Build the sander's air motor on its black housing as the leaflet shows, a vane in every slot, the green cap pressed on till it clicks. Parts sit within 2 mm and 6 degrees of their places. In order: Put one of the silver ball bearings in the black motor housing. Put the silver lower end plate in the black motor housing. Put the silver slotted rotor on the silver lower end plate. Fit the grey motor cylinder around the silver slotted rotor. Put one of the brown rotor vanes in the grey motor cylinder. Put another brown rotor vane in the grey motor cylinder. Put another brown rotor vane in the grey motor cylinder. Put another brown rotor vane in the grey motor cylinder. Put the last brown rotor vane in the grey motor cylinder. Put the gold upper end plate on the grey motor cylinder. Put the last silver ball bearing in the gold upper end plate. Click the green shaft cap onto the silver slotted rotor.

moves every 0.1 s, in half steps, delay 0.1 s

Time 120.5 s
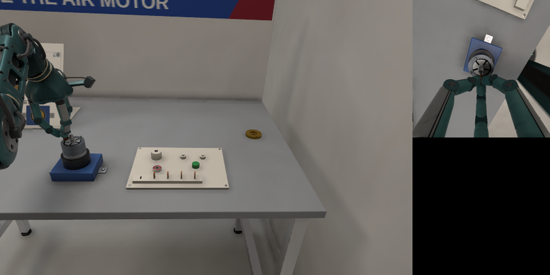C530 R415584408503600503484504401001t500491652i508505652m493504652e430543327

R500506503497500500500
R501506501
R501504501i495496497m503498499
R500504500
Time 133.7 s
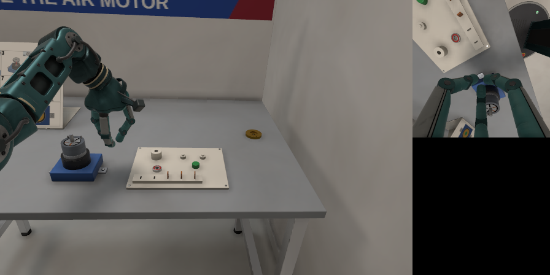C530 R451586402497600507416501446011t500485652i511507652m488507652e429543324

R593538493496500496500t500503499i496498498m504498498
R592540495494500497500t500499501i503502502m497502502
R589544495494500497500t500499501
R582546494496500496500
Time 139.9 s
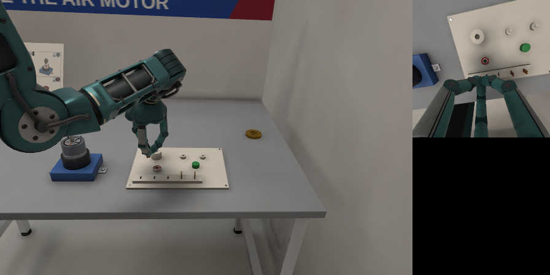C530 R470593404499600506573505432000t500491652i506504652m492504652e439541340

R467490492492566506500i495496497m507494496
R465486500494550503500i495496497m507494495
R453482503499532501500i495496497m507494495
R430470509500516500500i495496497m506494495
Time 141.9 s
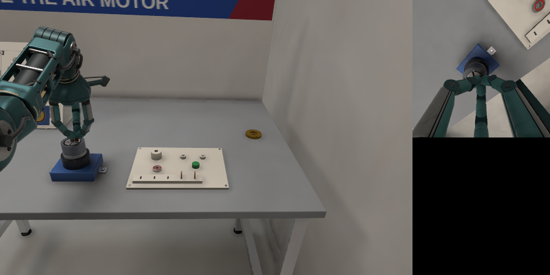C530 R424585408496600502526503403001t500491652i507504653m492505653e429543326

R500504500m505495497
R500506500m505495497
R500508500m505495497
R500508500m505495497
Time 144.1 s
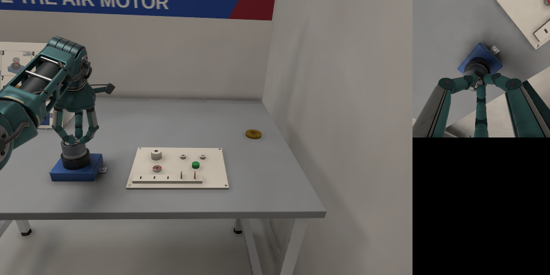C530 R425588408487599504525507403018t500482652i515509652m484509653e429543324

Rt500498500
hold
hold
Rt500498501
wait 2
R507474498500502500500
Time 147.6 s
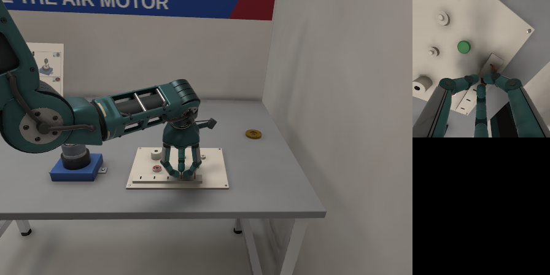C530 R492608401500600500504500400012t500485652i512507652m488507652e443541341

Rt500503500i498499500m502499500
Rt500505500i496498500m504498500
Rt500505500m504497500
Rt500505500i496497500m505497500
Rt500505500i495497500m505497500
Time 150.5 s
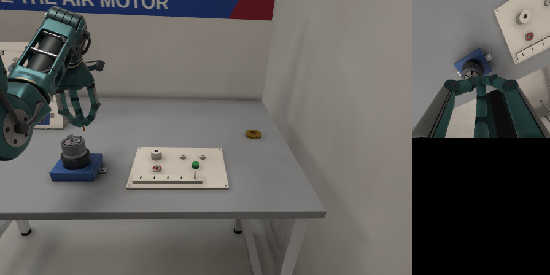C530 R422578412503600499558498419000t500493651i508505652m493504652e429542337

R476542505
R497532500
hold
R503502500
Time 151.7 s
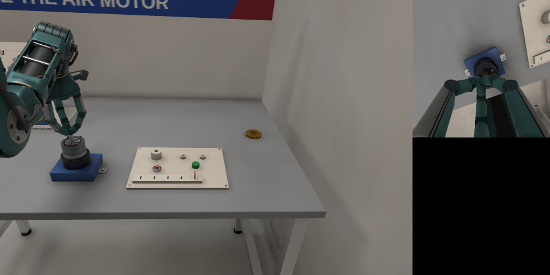C530 R417585413503600499562498422000t500493651i508505652m493504652e429542336

R500508500
R500506500
hold
hold
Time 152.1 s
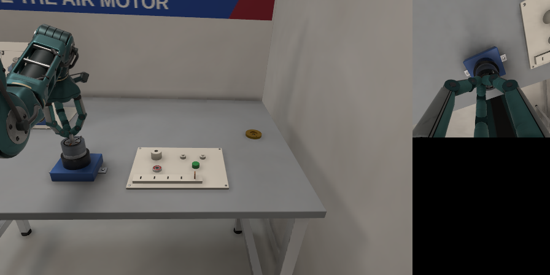C530 R417587413503600499562498422000t500493651i508505652m493504652e429542335

hold
R500502500497498497500
R499502501494498497500t500502499i494497497m505498498
Rt500501500i498499499m502499499
R499500501499500499500t500499500i501500500m499500500
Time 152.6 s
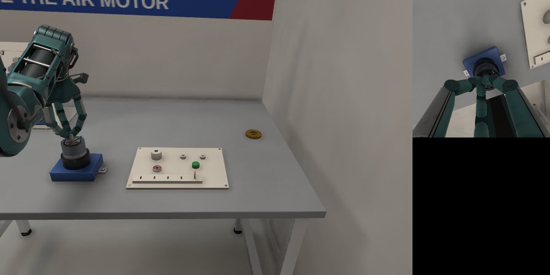C530 R417587413504600497563495422001t500492652i508505652m492504652e429542337

R500500500t500499500i501501500
Rt500498500i502501500m499501500
Rt500497500i502501500m498501500
Rt500494500i505503500m495503500
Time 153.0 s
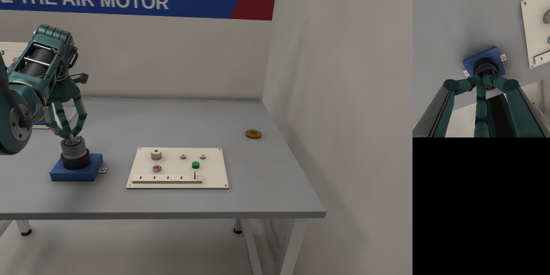C530 R417587413504600496563495423004t500491652i510506652m491505652e429542337

Rt500492500i506503500m493504500
Rt500493500i505503500
hold
Rm498501500
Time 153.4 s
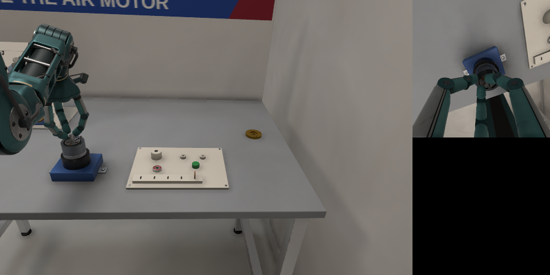C530 R417587413504600496563495423017t500483652i515509652m485509652e429542337

Rt500499501
hold
hold
R504474501500496500500
R509450502500488500500t500503500i498499500m502499500
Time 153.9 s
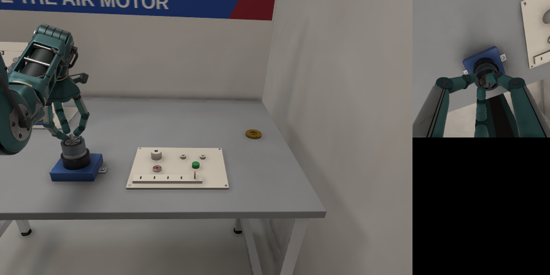C530 R417587413504600496563494423021t500481653i516509652m483510652e429542337

R526450510499470501500t500502499i498499499m502499499
R545468516497452503500t500506497i494496497m506496497
R562484521499442504500t500503500i497498500m503498500
R572494525500438503500t500502499i498499499m502499499
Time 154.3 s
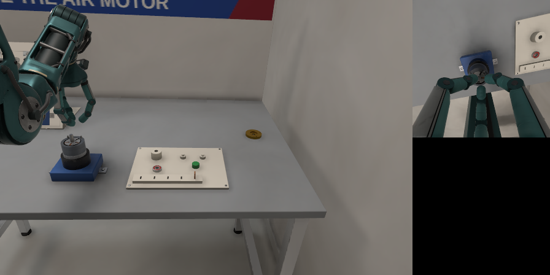C530 R423578415504600497581495441013t500485651i513507651m487507651e430541343

R581502533504438501500t500503499i496498498m504498498
R587506544508440500500t500499501i501501501m499501501
R590512550513446498500t500501500i498499500m502499500
R590516555518452495500t500503499i497498499m503498499
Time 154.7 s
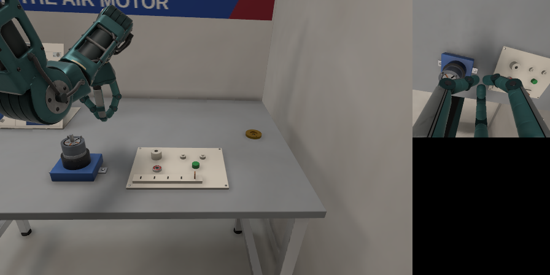C530 R443579425503600505599498486010t500486652i511507651m488507651e439537358

R592518554521458489500t500499501i501501501m499501501
R593518550522460482500t500502499i498499499m502499499
R595520541519456477500t500497501i503502502m497502502
R598522530516452471500
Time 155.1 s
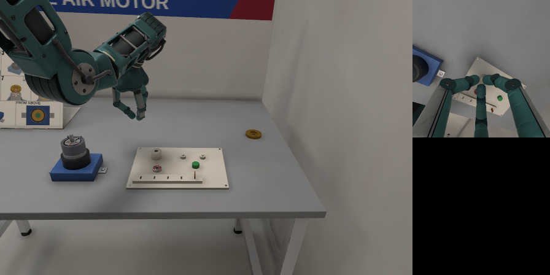C530 R463583435510597521598487516007t500488651i510506651m490506651e447532366

R596520517511448470500
R592520506506446470500
R583520492499444472500t500500501
R577520481493444472500
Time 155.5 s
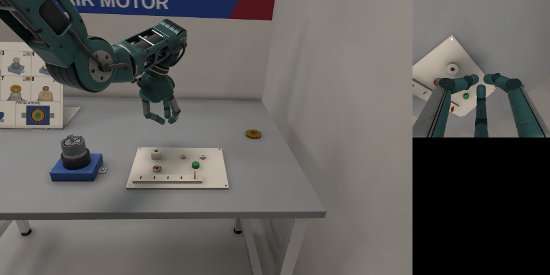C530 R483588437519593531580467550012t500485652i512507652m488507652e453528370

R567520472489444476500
R559520462485442481500
R553522451479442484500
R546522441475444488500
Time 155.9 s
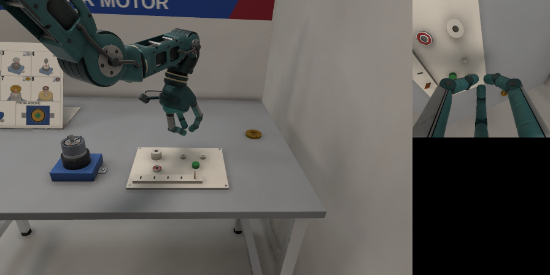C530 R496592429519594529547465581012t500486653i512507652m488507652e457527371

R535524429470446497500
R525526417466448504500
R513526409465454511500
R500528408465462514500
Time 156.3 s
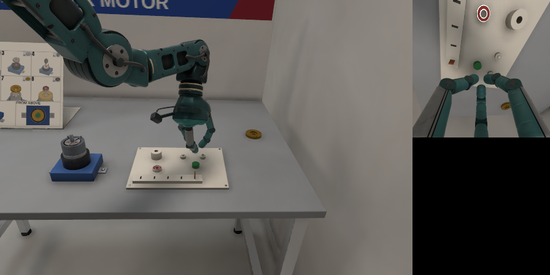C530 R502598411508599513513486598012t500486653i512507652m488507652e460527369

R497526427472470513500
R499524450483478509500
R500514476493488505500
R500504492496496502500
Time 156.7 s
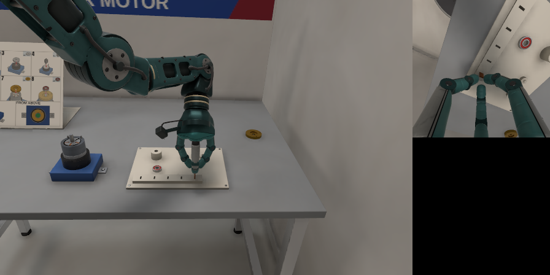C530 R501602399500600500496500600012t500486653i512507652m488507652e460527367

hold
R499500501500500500500
hold
R500502500
R501506501
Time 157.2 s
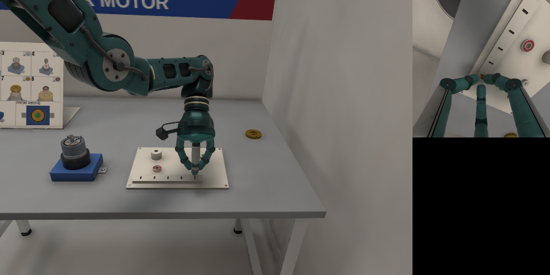C530 R501602399500600500496500600012t500486653i512507652m488507652e460527367

R501514501
R501520501
R500522500
R500516500
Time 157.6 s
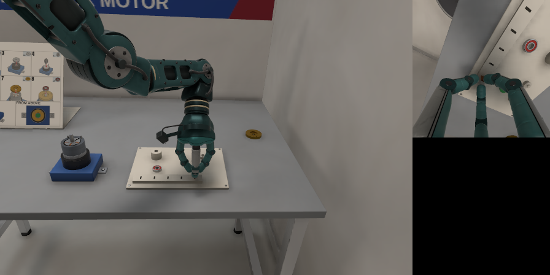C530 R501606399500600500496500600012t500486653i512507652m488507652e462526369

R500510500
hold
hold
hold
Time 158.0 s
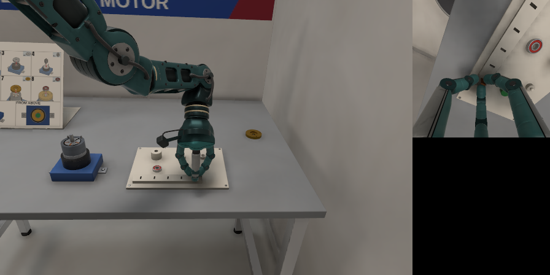C530 R501607399500600500496500600012t500486653i512507652m488507652e462525369

Rt500506500i496498500m504498500
hold
Rt500506500i496498500m504498500
Rt500506500i496498500m504498500
Ri496498500m504497500
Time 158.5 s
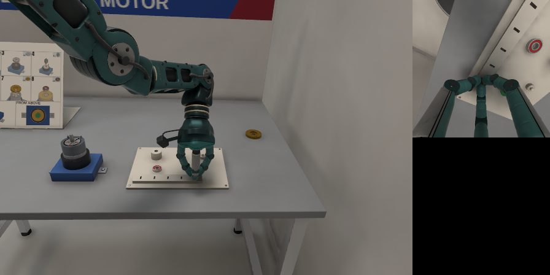C530 R501607399500600500496500600003t500492653i509505653m491505653e462525369

Rt500502498i497498498m503498498
Rt500505496i493496495m507496495
Ri493496495m507496495
hold
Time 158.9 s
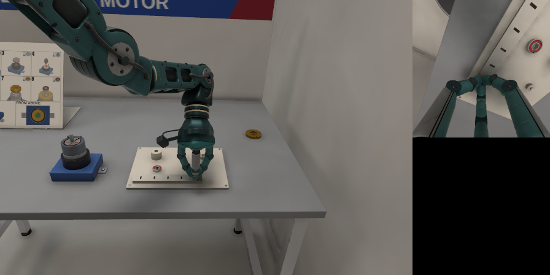C530 R501607399500600500496500600000t500493652i508505652m492505652e462525369

hold
R497484500500496500500
R493468502500488500500
R476462502500468500500
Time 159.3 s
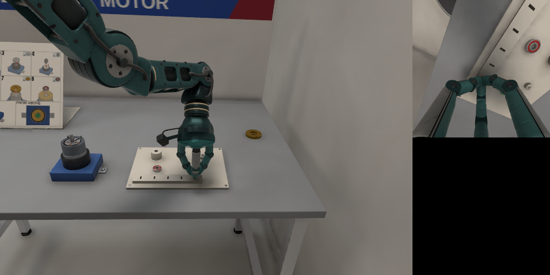C530 R501605399500600500494500600000t500494652i508504652m492505652e461526369

R458466508500446500500
R437466510499432501500
R423464513499424501500
R411464514499420501500
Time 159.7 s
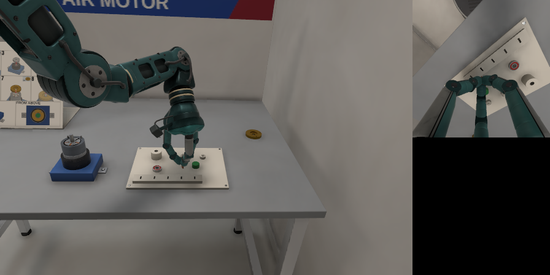C530 R491598401499600499456500590000t500494652i508504652m492505652e451533362

R406466514499418501500
R404468516499418501500
R403468517497420503500
R403468517499420504500
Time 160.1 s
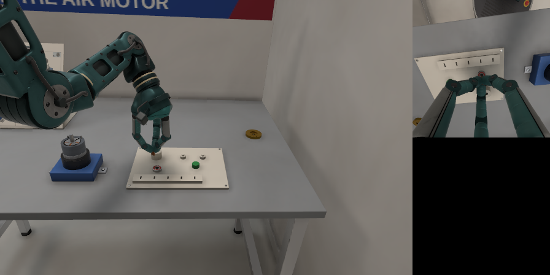C530 R469589405499600497410501544000t500494652i508504652m492505652e436540351

R403470517499420504500
R403472517500420506500
R403472517500420506500
R403474517502422504500
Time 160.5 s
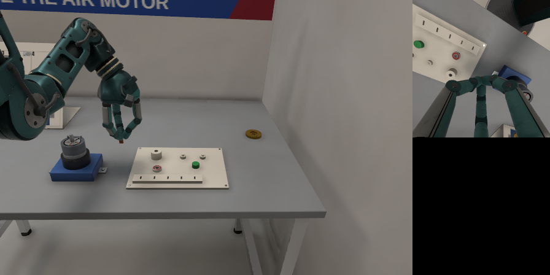C530 R451584409499600496400498494000t500494652i508504652m492505652e431541346

R406476517502422504500
R410480515500422506500
R416486515499422507500
R431494513500432506500
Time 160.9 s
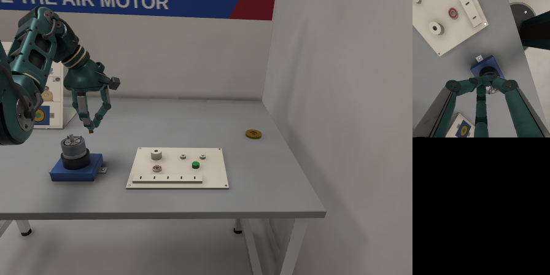C530 R429579412499600495424496435000t500494652i508504652m492505652e427542342

R451502509500446506500
R472522504500466506500
R489538503
R497530500501498501500
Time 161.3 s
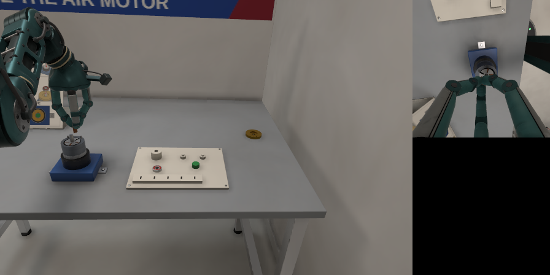C530 R422583414498600494445494417000t500494652i508504652m492505652e427542340

R500512500
hold
hold
R501502499501500501500
R503504500503500503500
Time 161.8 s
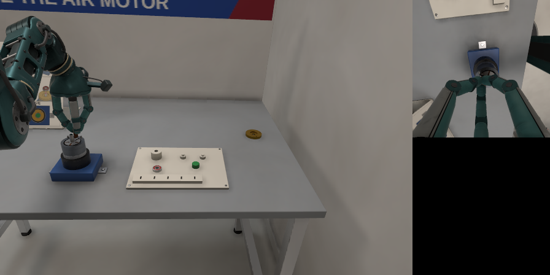C530 R422584414498600495445495417000t500494652i508504652m492505652e427542339

R501506501
R500506500t500503498i493497496m507497496
R500506500
R500506500i493497496m507497496
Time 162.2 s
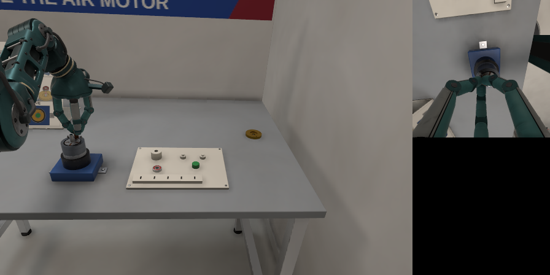C530 R422585414496600496445495417000t500494652i508504652m492504652e428542338

R500506500i493497496m507497496
R500506500i493497496m507497496
R500504500i493497496m507497496
Ri493497496m507497496
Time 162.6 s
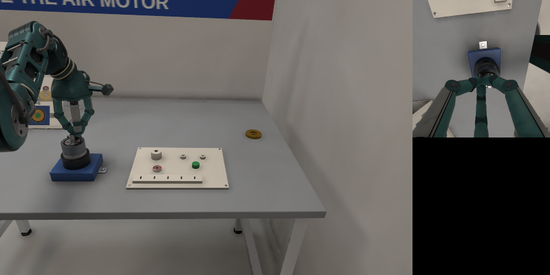C530 R422586414496600496445495417000t500494652i508504652m492504652e428542338

Rt500503499i493497496m507497496
Ri493497496m507497496
Ri493497497m507497497
R500502500499500501500i493497496m507497496
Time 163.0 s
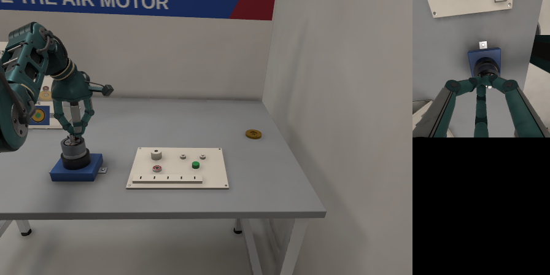C530 R422587414496600496445495417000t500493652i508504652m492504652e428542338

R501502501494498503500i495498497m506498497
R501502501t500501500i498499499m502499499
Rt500499500i501500500m499500500
Rt500498500m499501500
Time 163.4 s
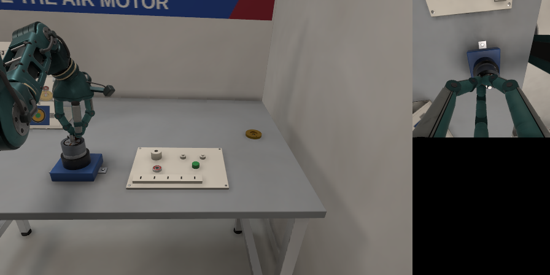C530 R422587414495600494446492416001t500493652i508505652m492505652e428542339

Rt500498500i501501500m498501500
Rt500497500i502501500
Rt500493500i505503500m495503500
Rt500490500i507504500m493504500
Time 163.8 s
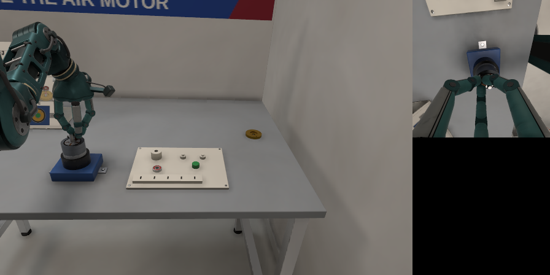C530 R422587414495600494446492416005t500490652i510506652m490506652e428542339

hold
hold
hold
hold
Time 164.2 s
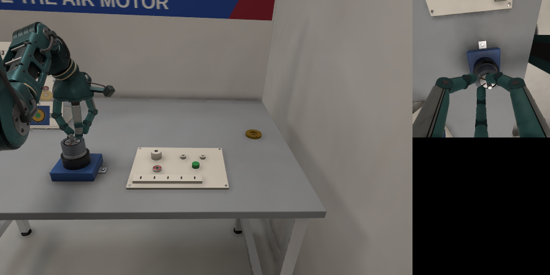C530 R422587414495600494446492416021t500481652i516509652m483510652e428542339

hold
R506478500500506500500
R517456502500512500500t500497500i503502500m497501500
R543458507500522497500t500491500i508504500m493504500
R571474508500530497500t500486500i512507500m488507500
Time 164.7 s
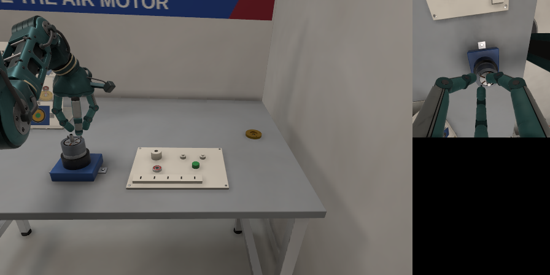C530 R424583414495600495442492419023t500480652i517510652m483510652e428542340

R591484510500534497500t500483500i515509500m485508500
R600486513500536497500t500486500i513507500m487507500
R602490512500536494500
R604492514500534494500
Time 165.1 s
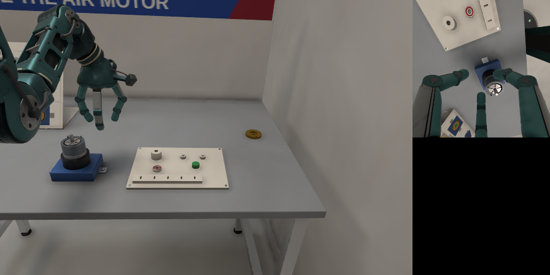C530 R444578416495600496422494437060t500461652i533519652m467519652e431541346

R605492512501534496500
R605492512501532496500
R605494512500532497500
R604496514500532497500
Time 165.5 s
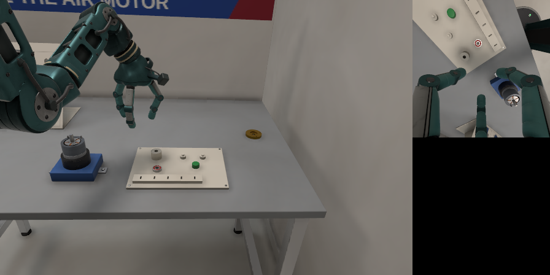C530 R466576419497600497409496458065t500459652i536520652m465520652e437539354

R604498514501532496500
R605498512501532496500
R605498512501534496500
R605498512501534496500
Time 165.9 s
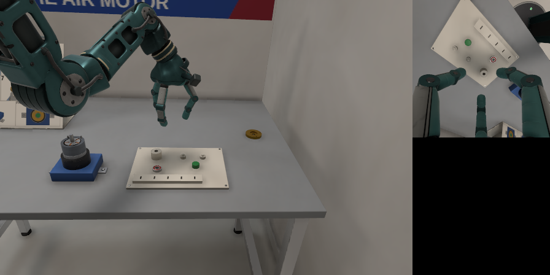C530 R486576421497600498403497477065t500459652i536521652m465520652e444535360

R602500512501532496500
R604502514501534496500
R602506512501534496500
R597508513503534497500
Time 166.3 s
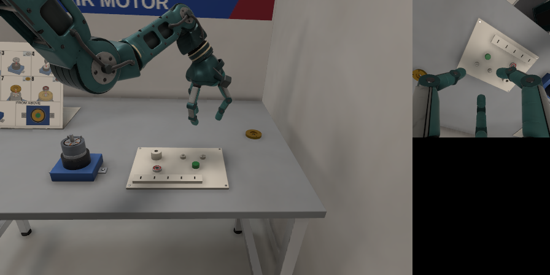C530 R508576423499600499400499502065t500459652i536521652m465520652e456528370

R575512509501530499500
R553514508501522499500
R527510503500512497500
hold
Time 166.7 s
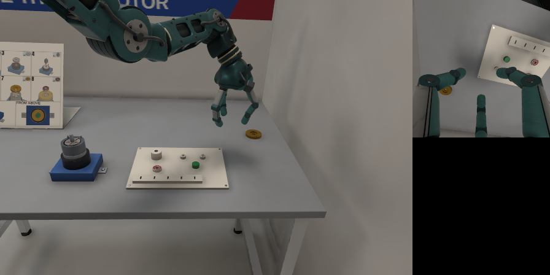C530 R525579425499600500403499523065t500459652i536521652m465520652e467517378

hold
R497500500501500499500
hold
hold
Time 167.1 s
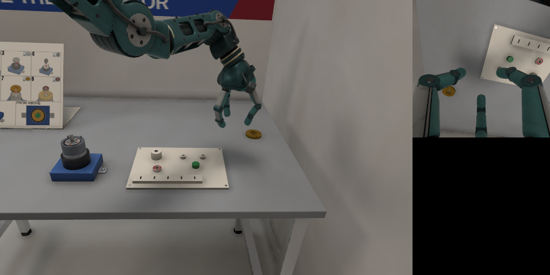C530 R526579425500600500403500525065t500459652i536521652m465520652e468516378

hold
B507500500
B520500500
B535500500
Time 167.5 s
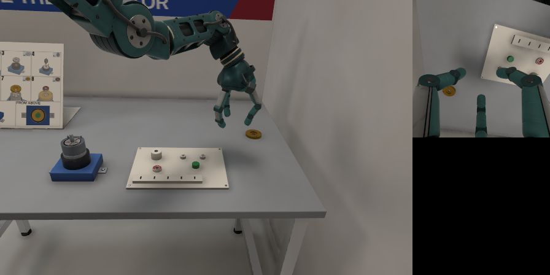C530 R526579426501600500403500525065t500459652i536521652m465520652e470516381

B547500500
B556500500
B561500500
B562500500
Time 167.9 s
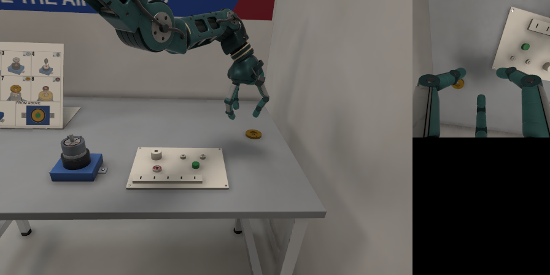C530 R536579441500600500403500525065t500459652i536521652m465520652e478516394

B560500500
B554500500
B544500500
B532500500
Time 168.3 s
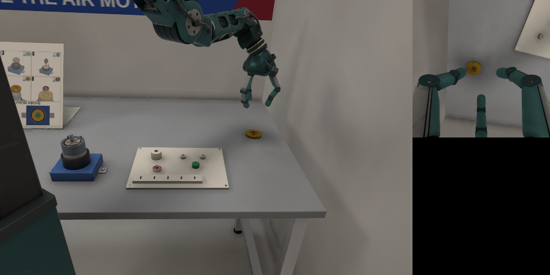C530 R550579466500600500403500525065t500459652i536521652m465520652e493516420

B518500500
hold
hold
hold
